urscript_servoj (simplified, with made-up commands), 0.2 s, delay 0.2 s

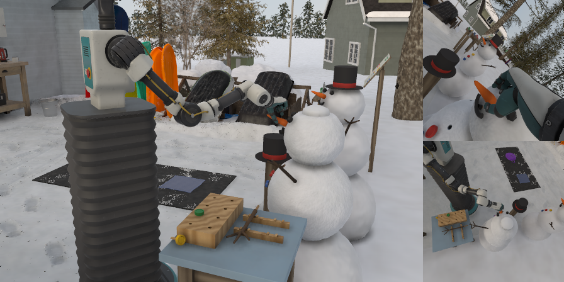R joints 37 6 75 28 -50 -32, 703 -225 1040, 47 5 -88, 81 38 45, 26, tips 15 18 124, 15 75 125, 7 44 70, -10 41 62, -21 39 56. Torso joints 460. Base. Camera -453 -1617 1451, 48 83 -28, 87 -50 0
servoj([0.6409, 0.1064, 1.3067, 0.4816, -0.8808, -0.5534])
rq_move(185)
set_thumb([0.015, 0.018, 0.124])
set_index([0.015, 0.075, 0.125])
set_middle([0.007, 0.044, 0.070])
set_ring([-0.010, 0.041, 0.062])
set_little([-0.021, 0.039, 0.056])
set_torso([0.460])
set_base([0.000, 0.000, 0.0000])

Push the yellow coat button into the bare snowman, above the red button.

servoj([0.6083, 0.0944, 1.4273, 0.4370, -0.9599, -0.4972])
rq_move(186)
set_thumb([0.016, 0.018, 0.124])
set_middle([0.006, 0.044, 0.074])
set_ring([-0.010, 0.041, 0.065])
set_little([-0.021, 0.040, 0.059])
set_base([0.000, 0.000, 0.0003])
